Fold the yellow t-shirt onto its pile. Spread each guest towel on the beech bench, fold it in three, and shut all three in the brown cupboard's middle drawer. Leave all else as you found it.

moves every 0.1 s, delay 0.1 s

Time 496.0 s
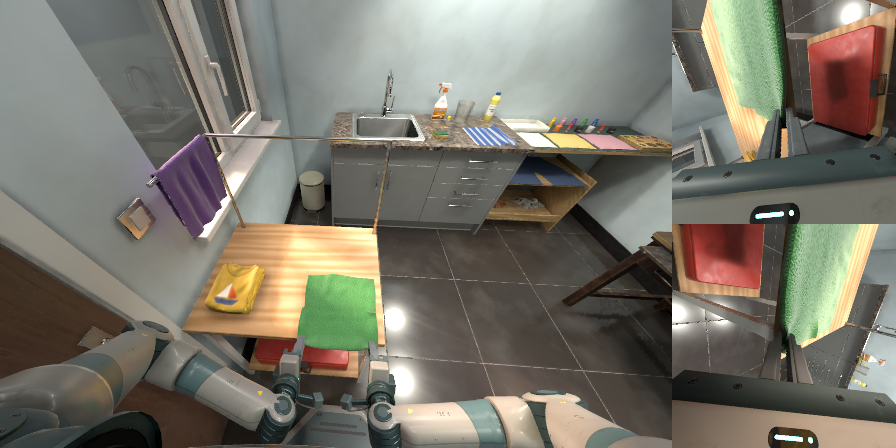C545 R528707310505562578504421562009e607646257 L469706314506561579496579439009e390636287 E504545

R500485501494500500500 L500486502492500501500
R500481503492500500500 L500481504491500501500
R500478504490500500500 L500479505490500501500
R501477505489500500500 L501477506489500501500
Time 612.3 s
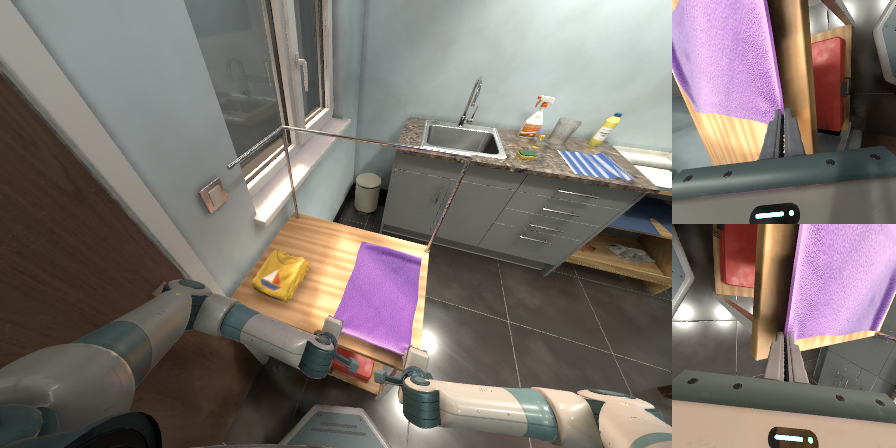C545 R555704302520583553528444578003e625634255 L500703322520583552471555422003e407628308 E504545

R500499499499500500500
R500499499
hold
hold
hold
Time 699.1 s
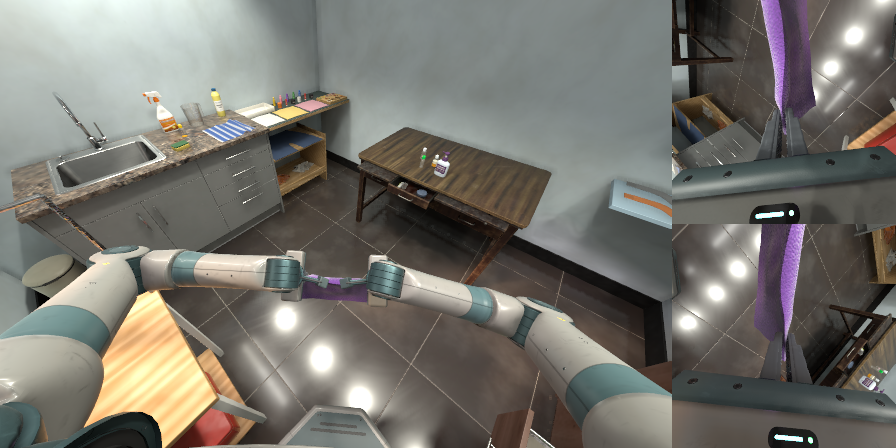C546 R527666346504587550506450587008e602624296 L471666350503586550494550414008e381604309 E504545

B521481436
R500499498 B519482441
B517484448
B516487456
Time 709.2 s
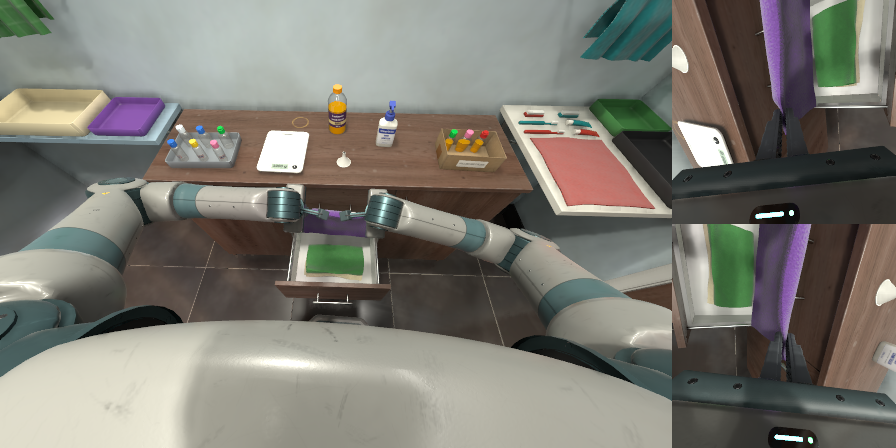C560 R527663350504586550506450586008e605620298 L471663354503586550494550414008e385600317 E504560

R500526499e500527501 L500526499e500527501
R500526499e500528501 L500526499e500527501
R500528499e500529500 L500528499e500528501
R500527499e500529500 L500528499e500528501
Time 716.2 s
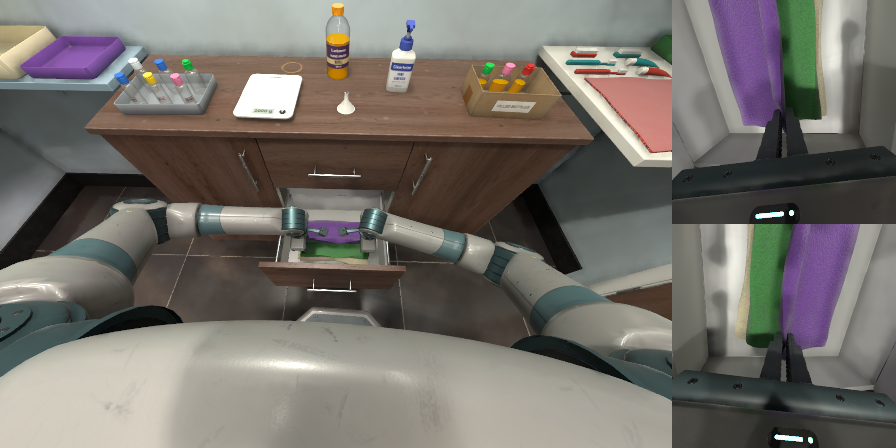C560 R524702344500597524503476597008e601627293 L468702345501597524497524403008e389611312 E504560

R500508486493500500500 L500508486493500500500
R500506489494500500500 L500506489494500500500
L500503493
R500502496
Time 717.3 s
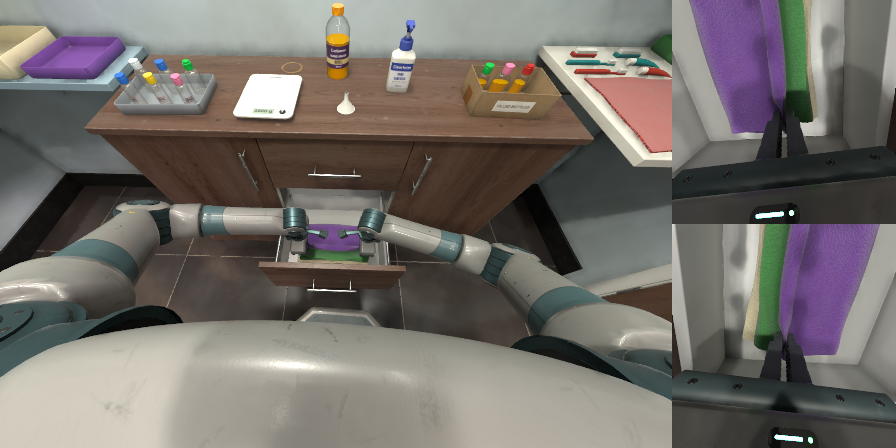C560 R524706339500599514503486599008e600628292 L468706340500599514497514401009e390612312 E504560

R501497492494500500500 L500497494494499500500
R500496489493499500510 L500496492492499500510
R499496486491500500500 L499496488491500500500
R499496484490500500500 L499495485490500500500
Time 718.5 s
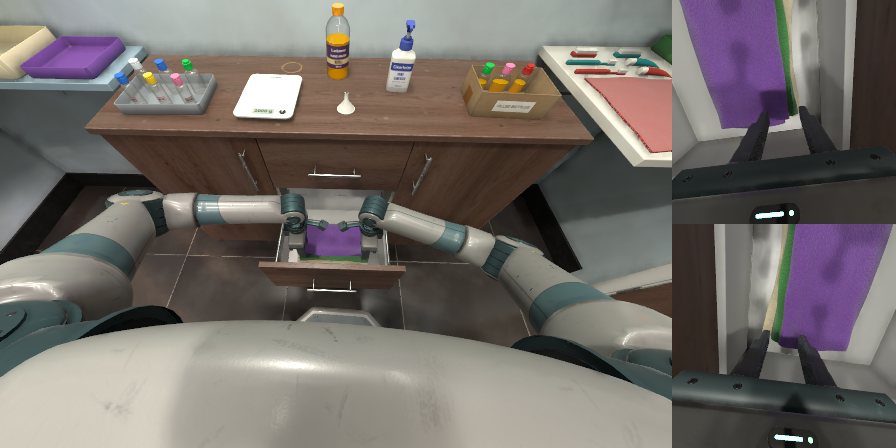C560 R524695332500600500502500600051e601624296 L468695334500600500498500400051e388605316 E504560

R500471503505500500500 L500471504505500500500
R500472505506500500500 L500472505506500500500
R501473506507500500500 L500473506507500500500
R501473507507500500500 L500472507508500500500
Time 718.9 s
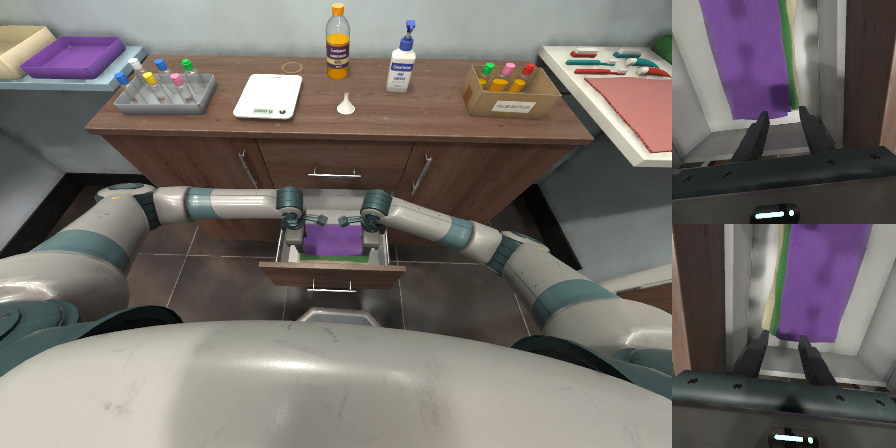C560 R524687333500600505502495600051e602622298 L468687336500600504498504400051e386603317 E504560

R501473507508500500500 L500472508508500500500
R500473508508500499500 L501473508507500500500
R500473509508500499500 L501473508507500500500
R500473509507500500500 L501473509508500500500
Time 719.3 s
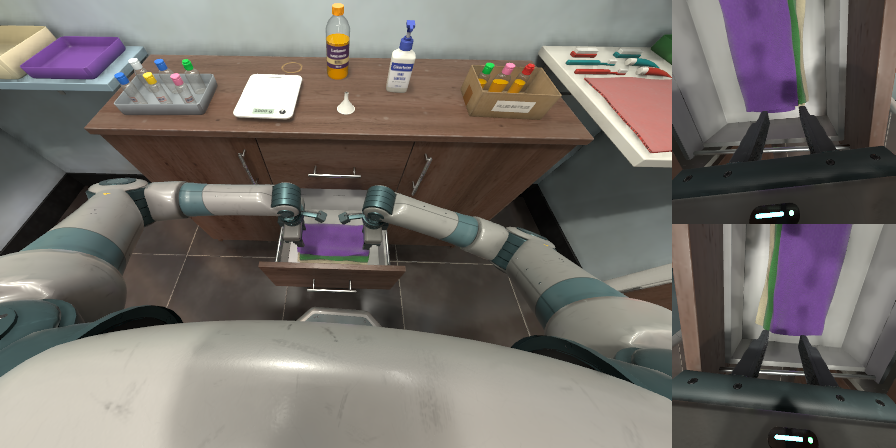C560 R524677336500599514502486599051e603619300 L468677338500599514498514401051e384599318 E504560

R501473509508500500500 L500473510509500500500
R501473510509500500497 L501474510509500500497
R501474512511500500500 L501474511510500500500
R500474512511500499500 L501474512511500500500
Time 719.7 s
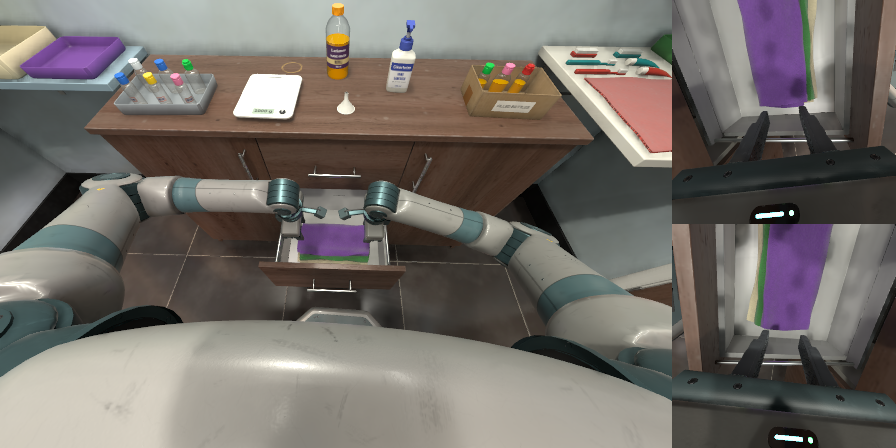C560 R524670339500598521502479598048e604618301 L468670341500598522498522402048e384597319 E504560

R500477512511500499500 L500476512511500500500
R500479510510500500500e502491507 L500479511510500500500
R500484508507500500500e502493505 L500484508508500500500
R501488506505500500500e502494504 L500488506
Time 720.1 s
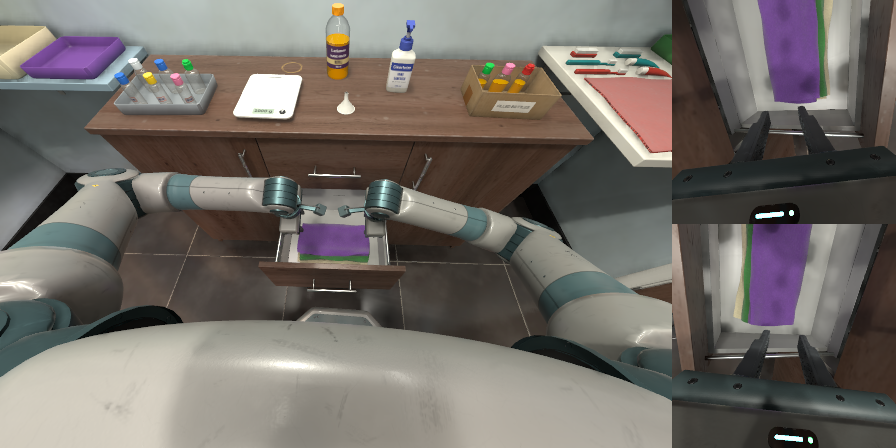C560 R524663343501594533502467594048e605616303 L468663345501595533498533405048e383595320 E504560

R500493504503500500500 L501493504503500500500
hold
hold
hold
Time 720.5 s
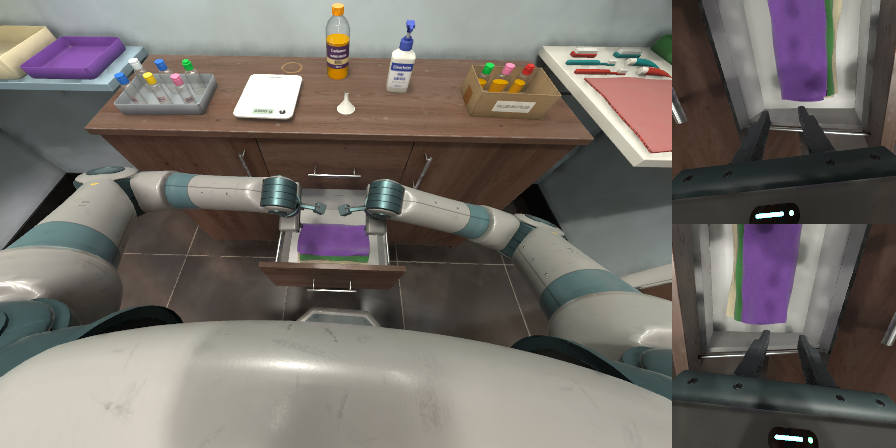C560 R524660345501593537502463593048e605614304 L468660347501593537498537407048e383594320 E504560

hold
B497500500
L500499499 B486502501
B471504503
B457505505
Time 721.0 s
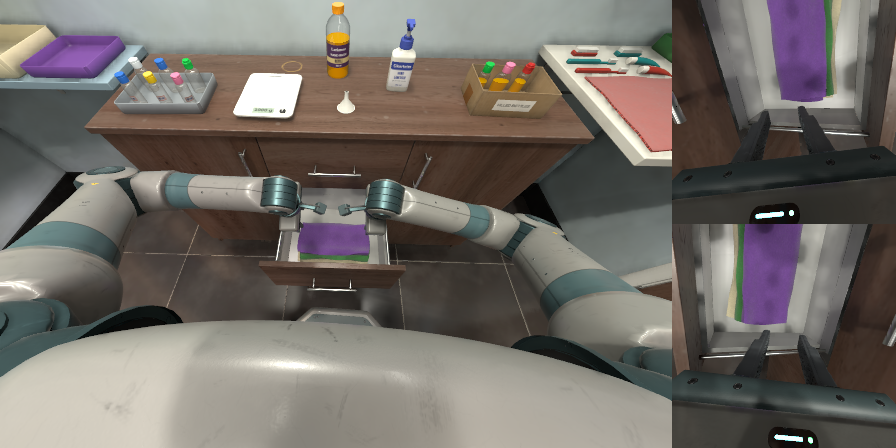C561 R524660344501593537502463593048e605614302 L468660346500593536498536407048e383594319 E504560

R500497497 B447506506
B442507506
B442507506
B446506506
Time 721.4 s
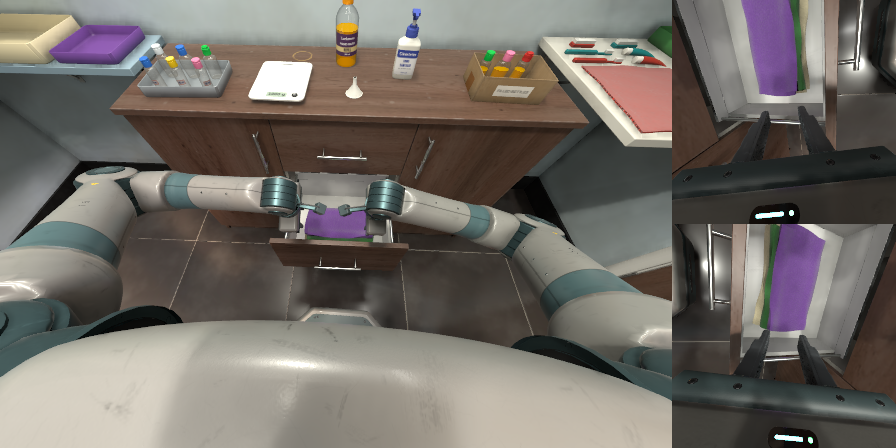C560 R524660344501593537502463593048e605614304 L468660346501593537498537407048e383594320 E504560

B455505505
B467504503
B482503502
L500500501500500500500
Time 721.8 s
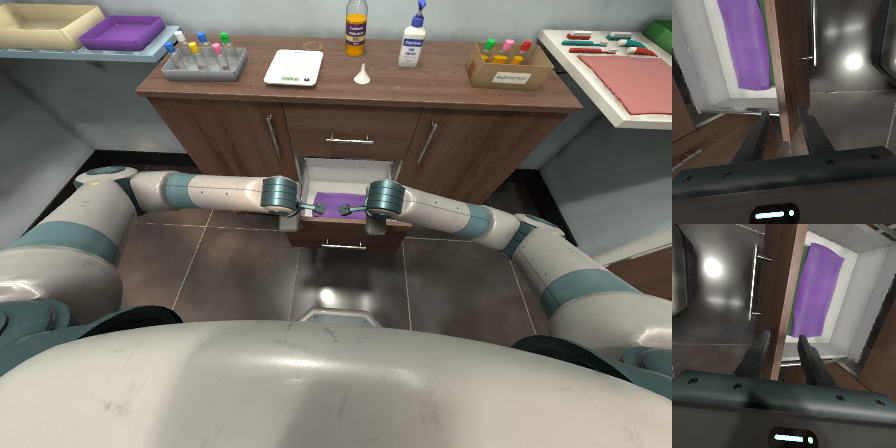C560 R525660346501593537502463593048e605614304 L468660347501593537498537407048e383595321 E504560

hold
hold
hold
hold
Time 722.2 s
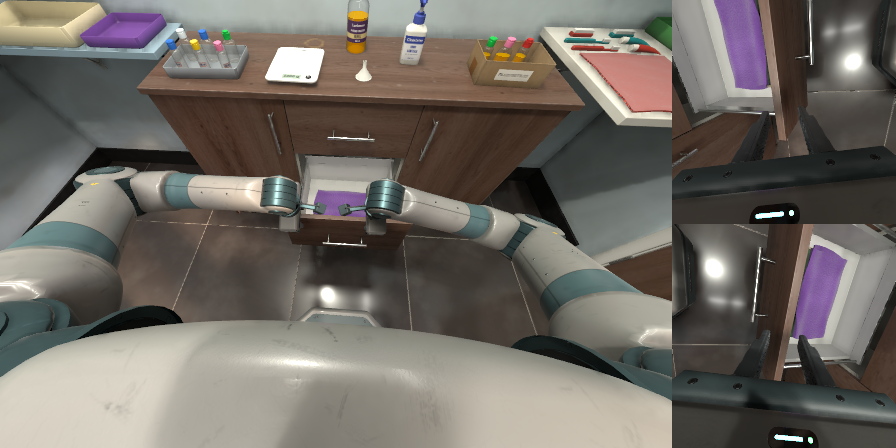C561 R524660345501593537502463593048e605614303 L468660347501593537498537407048e383594320 E504560

hold
hold
R498500496502500500500
R496500492504501500497
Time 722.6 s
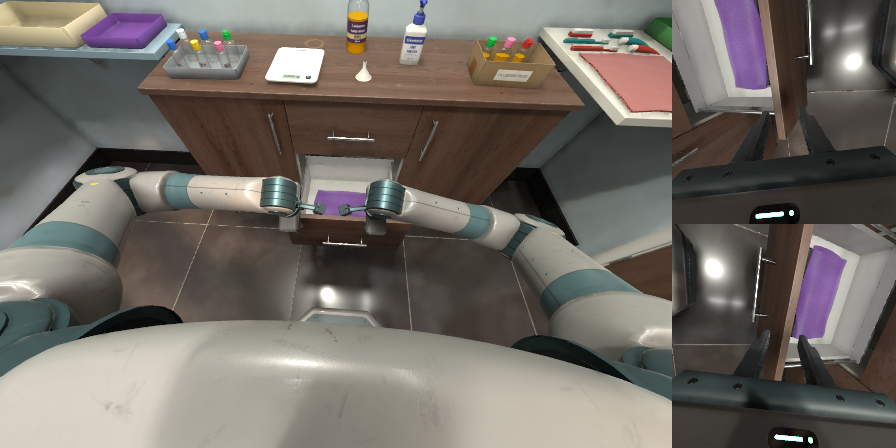C560 R524660345501593537502463593048e605614304 L468660347501593537498537407048e383594320 E504560

R493502486507501500500
R491503483509501500500
R488506480511501499500
R486507479513502499497
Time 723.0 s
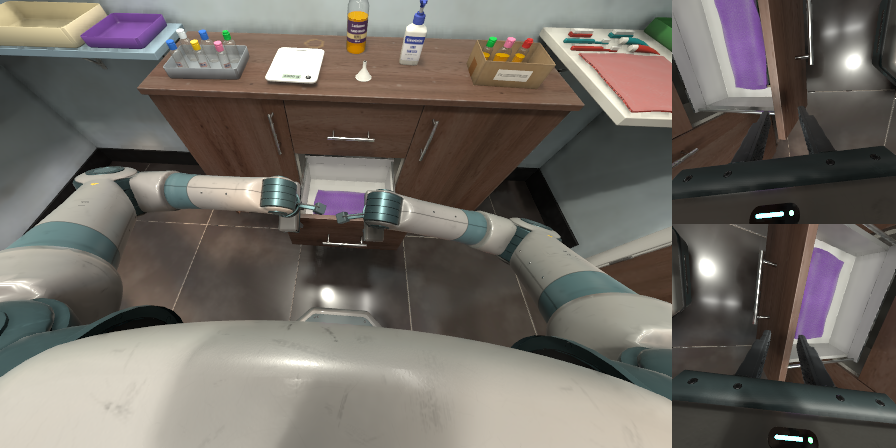C560 R522661341501590544503456590045e603618301 L468660347501593537498537407048e383594320 E504560

R485510480514502499500
R485511482514502499500
R484512483512502500500
R483514485511501500500
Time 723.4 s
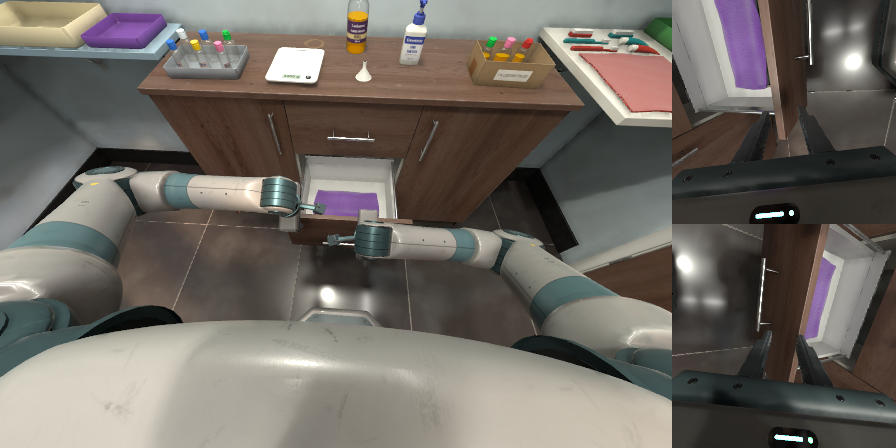C560 R518664335503584555504445583042e599623298 L468660347501593537498537407048e383594320 E504560

R481517486509500500500
R481520487509500499500
R481522489509500499500
R483524491509500499500
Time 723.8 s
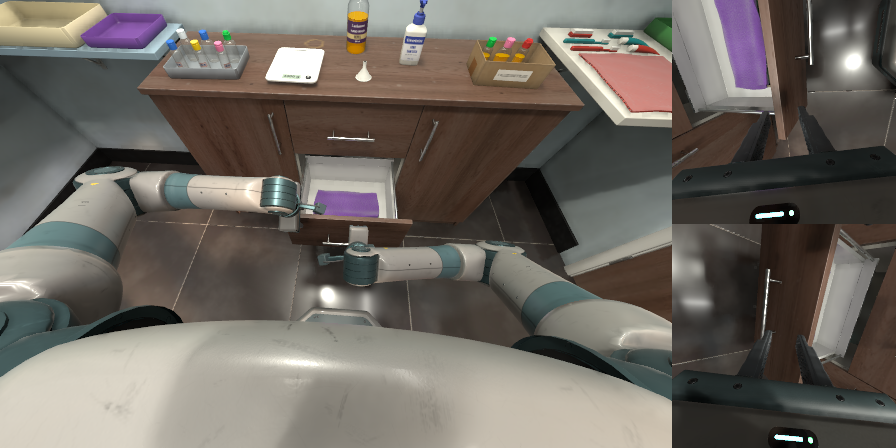C560 R513669331504577564505436577042e593629294 L468660347501593537498537407048e383594320 E504560

R485525493508500500500
R488526496507500500500e490510491
R491527499506500500500
R493527502
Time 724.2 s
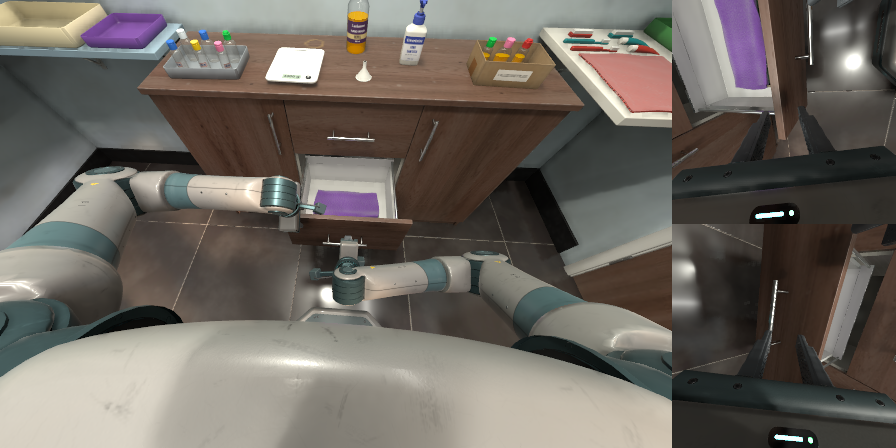C560 R508677329505571570504430571042e588634290 L468660347501593537498537407048e383594320 E504560

R495526503503499500500
R497523504502499500500
R499519503502499500500
R499514503
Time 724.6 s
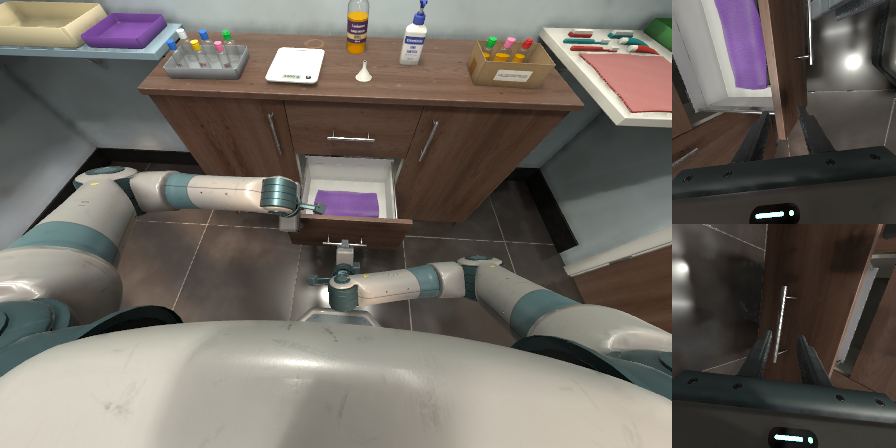C560 R506686330505568573504426568042e587637288 L468660347501593537498537407048e383594320 E504560

R500508502
hold
hold
hold
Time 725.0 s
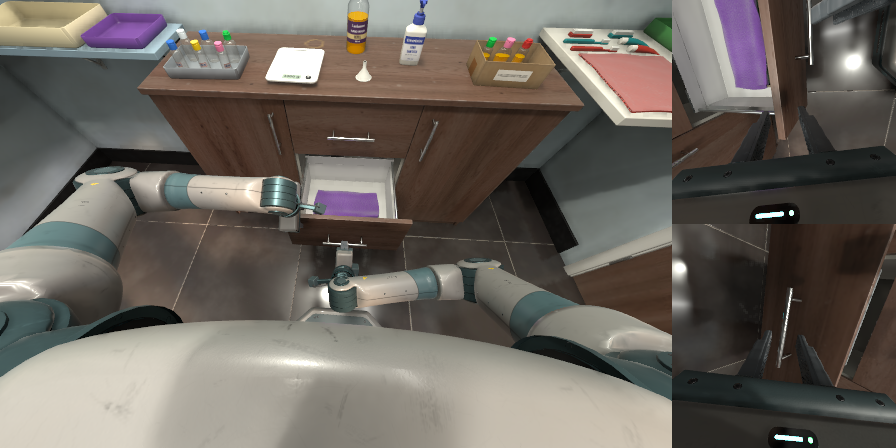C560 R506689331504567574504426567042e587637287 L468660347501593537498537407048e383594320 E504560

hold
R500500501
R501501502
R501503505
R501505507
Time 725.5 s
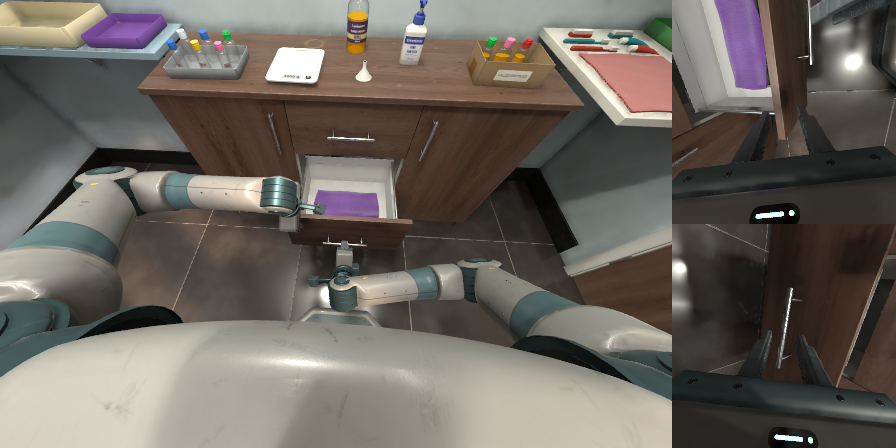C560 R506690332504567574504426567042e587637287 L468660347501593537498537407048e383594320 E504560

R501507509
R501508510
R501509510
R501509510e499497505
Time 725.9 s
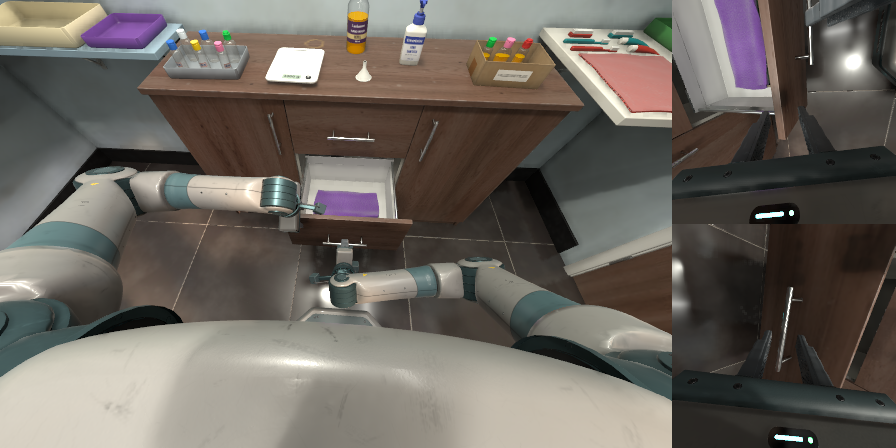C560 R506693335505567574504426567042e587636288 L468660347501593537498537407048e383594320 E504560

R501509510
R501509510
R501508509
R501507508
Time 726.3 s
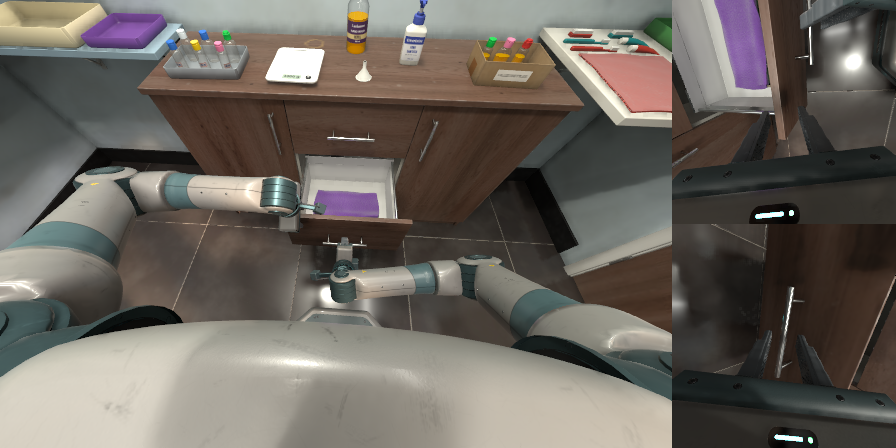C560 R506696338505567574504426567042e586636289 L468660347501593537498537407048e383594320 E504560

R501505506
R501504505
hold
hold
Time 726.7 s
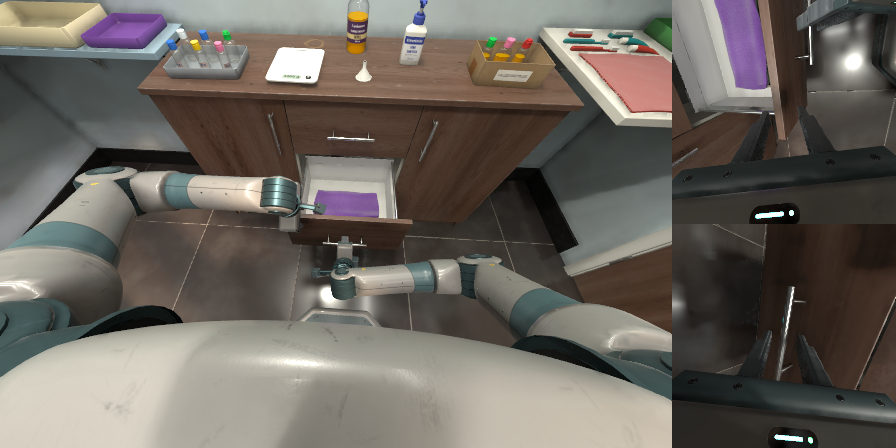C560 R506697340504567574504426567042e586636289 L468660347501593537498537407048e383594320 E504560

hold
R500499500501501500460
R500499499501501500460
R500499499500500500467
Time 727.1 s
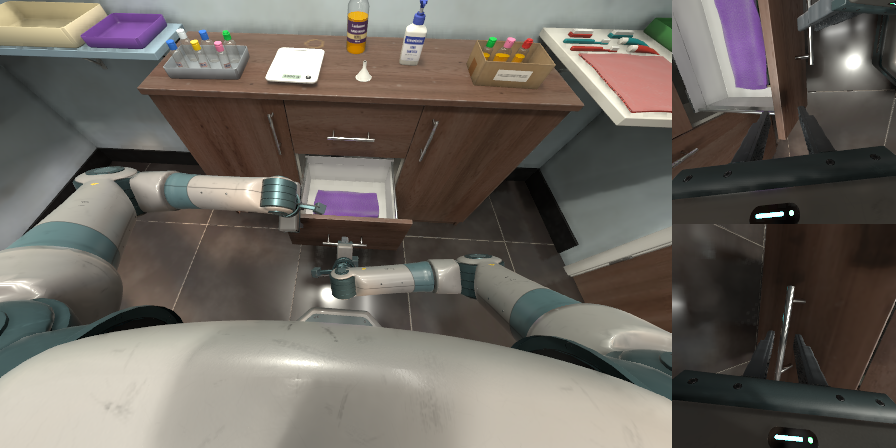C560 R506697340505567574504426567018e586636289 L468660347501593537498537407048e383594320 E504560

hold
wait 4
R501498502
R501498506
R501498512
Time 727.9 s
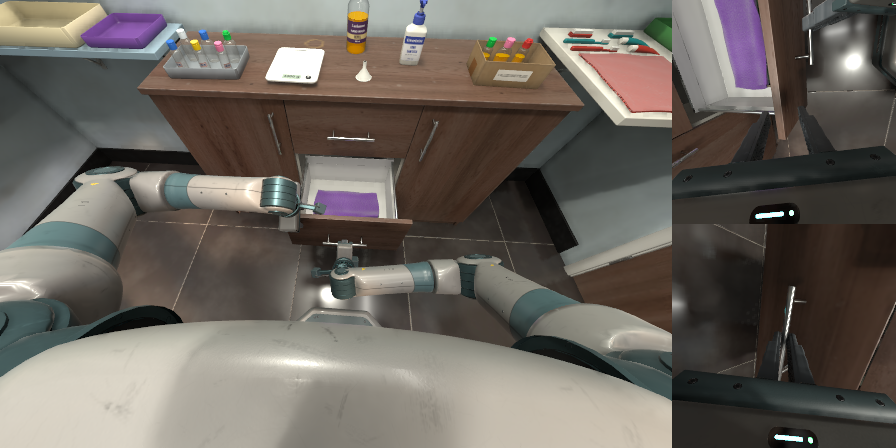C560 R506698340505567574504426567012e586636289 L468660347501593537498537407048e383594320 E504560

R502498520501500500500
R502498529
R503498534
R503498537
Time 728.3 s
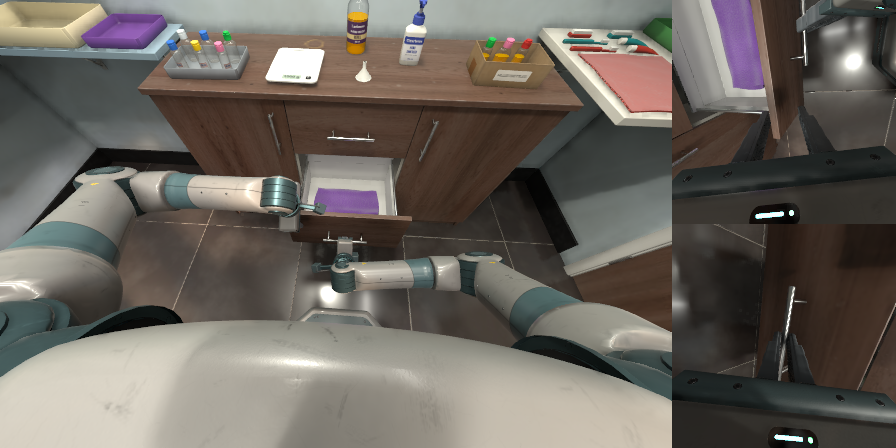C560 R507698345505568573504427568012e586635291 L468660347501593537498537407048e383594320 E504560

R503498537
R503498538
R503498538
R503498538
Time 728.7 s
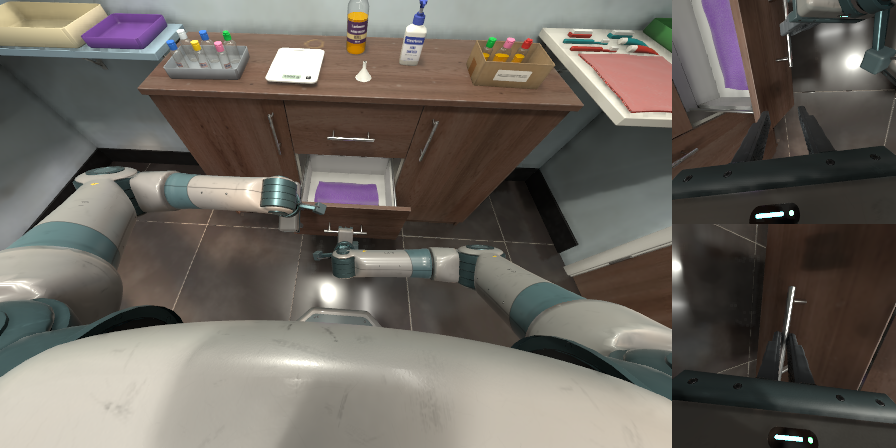C560 R507698356505568573504427568012e586632295 L468660347501593537498537407048e383594320 E504560

R503498537
R503498537
R503498538
R503498538
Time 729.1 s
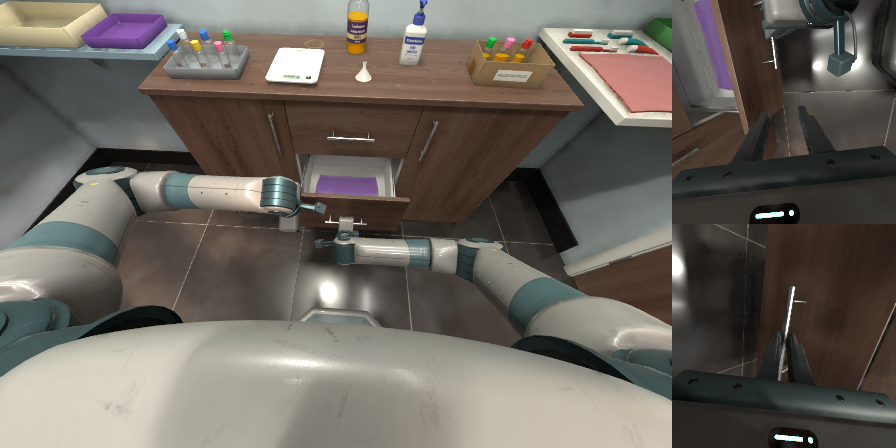C560 R508698366505568573504427568012e585629299 L468660347501593537498537407048e383594320 E504560

R503498538
R504498538
R504498537
R504498537
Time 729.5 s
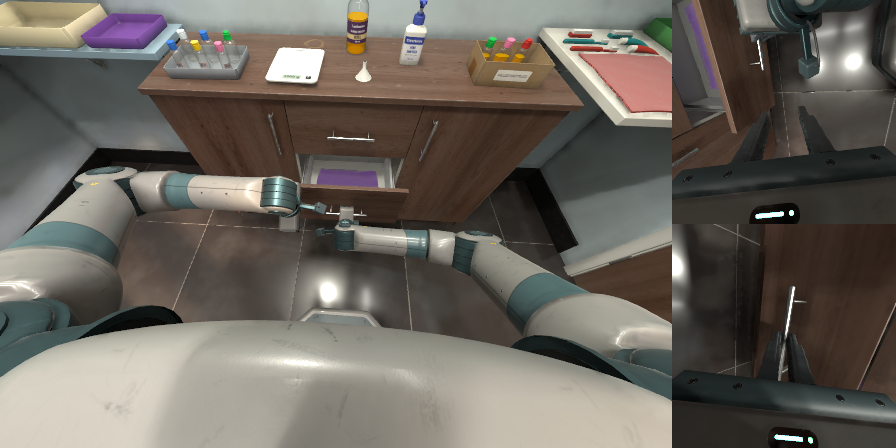C560 R508698375505568573504427568012e583628301 L468660347501593537498537407048e383594320 E504560

R504498537
R504498538
R504497537
R504497537
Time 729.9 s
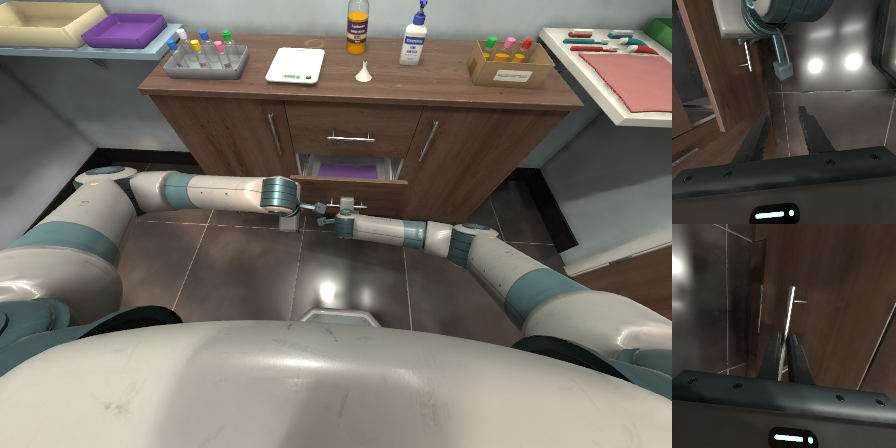C560 R509698387505568573504427568012e580625306 L468660347501593537498537407048e383594320 E504560

R504497537
R504497537
R504497537
R504497536
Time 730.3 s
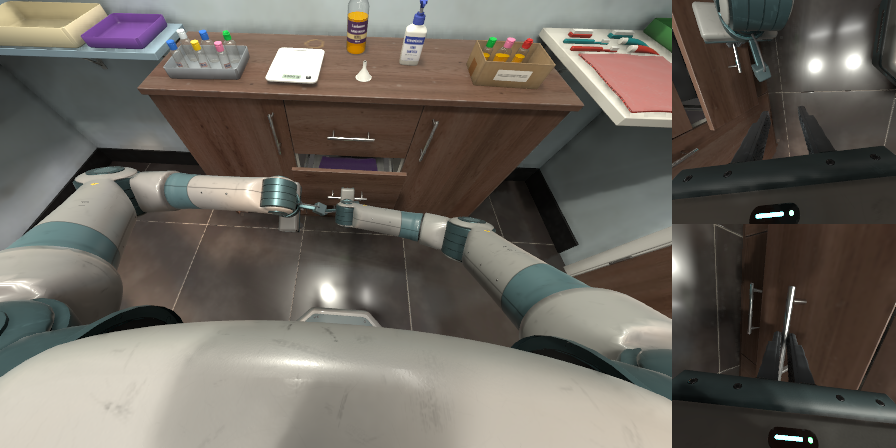C560 R510698397505568573504427568012e576622309 L468660347501593537498537407048e383594320 E504560

R504497537
R504497535
R504497532
R503497527
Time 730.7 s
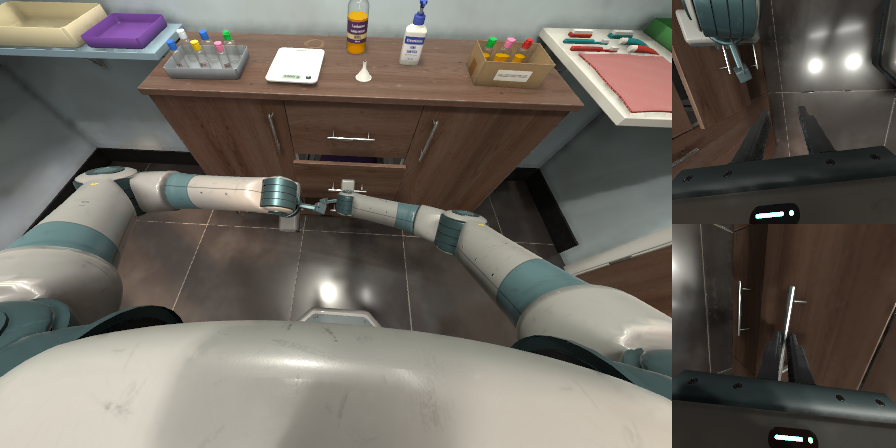C560 R510698406505568573504427568012e573620311 L468660347501593537498537407048e383594320 E504560

R503497522
R503497516
hold
R502497507
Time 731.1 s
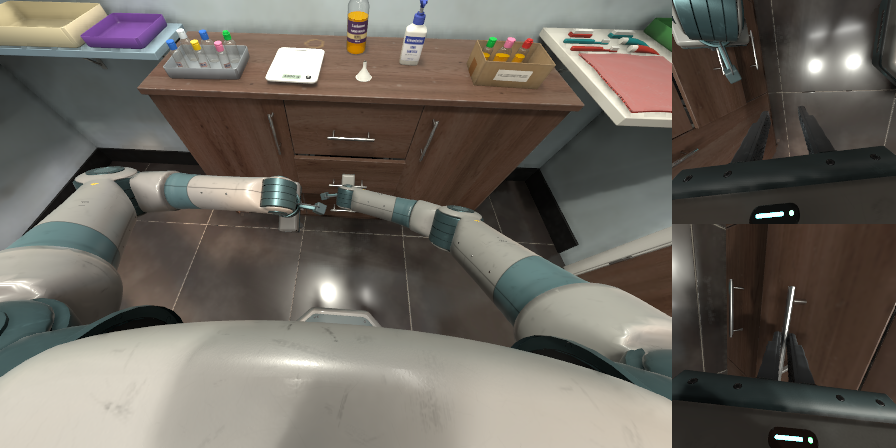C560 R511698411505568573504427568012e570619313 L468660347501593537498537407048e383594320 E504560

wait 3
R502497507
R502497508
R502497510
R502497511
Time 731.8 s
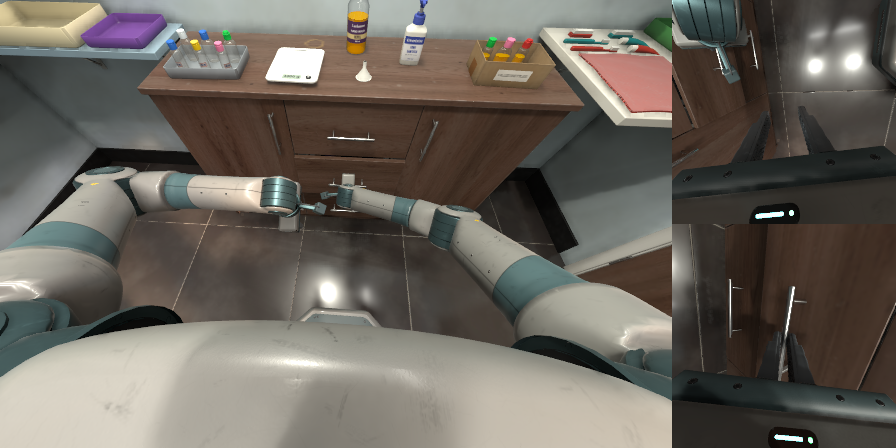C560 R511698412504568573504427568012e569618314 L468660347501593537498537407048e383594320 E504560

R502497511
R502497511
R502497510
R502497510
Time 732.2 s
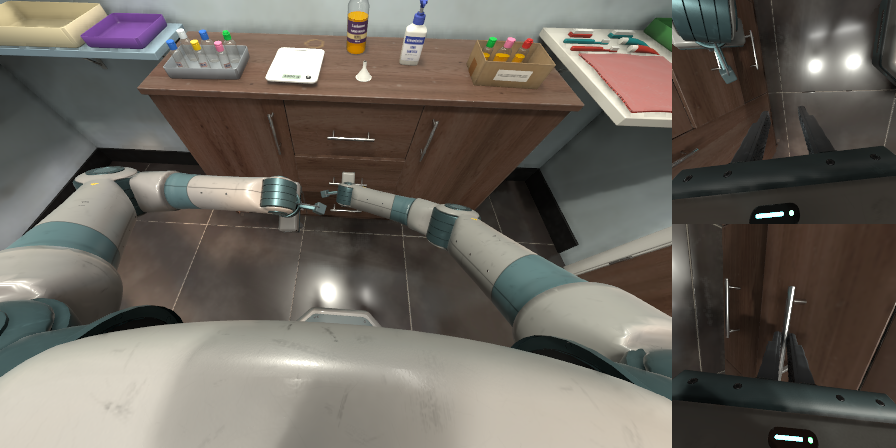C560 R511698414504568573504427568012e568618314 L468660347501593537498537407048e383594320 E504560

R502497509
R502497509
R502497509
R502497509
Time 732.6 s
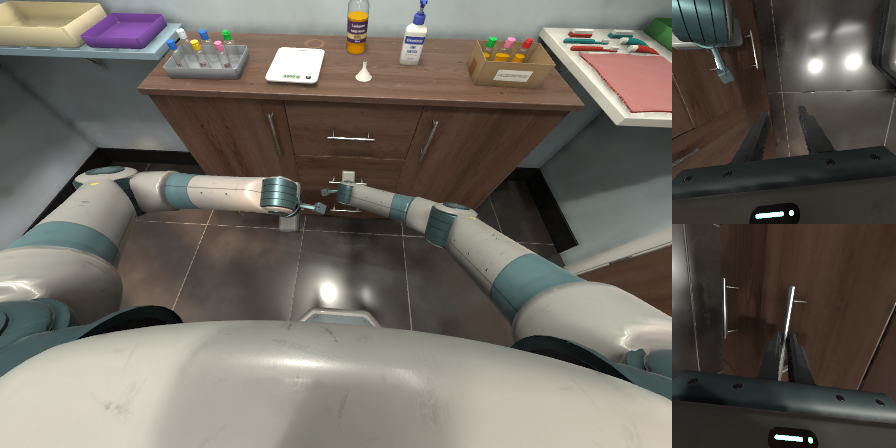C560 R511698416504568573504426568012e566617315 L468660347501593537498537407048e383594320 E504560

R502497508
R502497508
R502497508
R502497508
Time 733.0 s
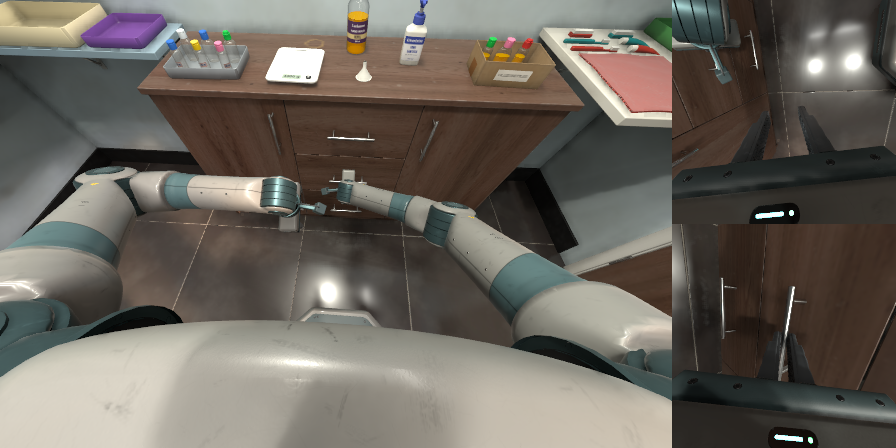C560 R511698417504568573504426568012e566617315 L468660347501593537498537407048e383594320 E504560

R502497509
R502497510
hold
hold
